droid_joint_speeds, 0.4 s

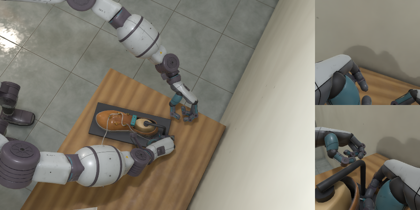R joints 122 21 -140 60 10 20 139, 946 -75 12, -13 48 -87, 95 31 3, 0, tips 25 46 133, 29 66 136, 9 54 86. L joints 114 17 -131 45 30 25 143, 1017 12 57, -4 -82 -57, -100 4 1, 3, tips 24 -41 133, 27 -75 135, 8 -55 93. Torso joints 431. Base. Camera 935 -516 1613, -2 35 -94, 98 19 5

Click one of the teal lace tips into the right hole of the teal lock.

[0.10, 0.04, -0.04, 0.07, 0.00, 0.03, 0.03, 1.00, -0.002, -0.013, 0.006, -0.003, 0.013, 0.006, 0.000, 0.001, -0.013, 0.00, 0.00, 0.00, 0.01, 0.00, 0.00, 0.00, 0.97, 0.000, 0.000, 0.000, 0.000, 0.000, 0.000, 0.000, 0.000, 0.000, 0.000, 0.000, 0.000, 0.000]
